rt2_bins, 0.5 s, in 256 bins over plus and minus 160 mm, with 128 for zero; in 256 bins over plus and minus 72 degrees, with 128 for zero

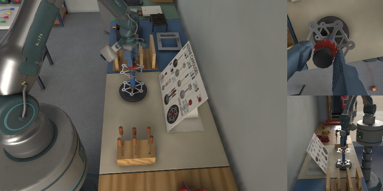R 518 291 240, 1 1 -100, -77 -64 -1, 43. Base. Camera 221 -485 944, 29 59 -75, 90 -43 1

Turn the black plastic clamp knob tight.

0 141 125 128 126 128 223 133 128 128 128
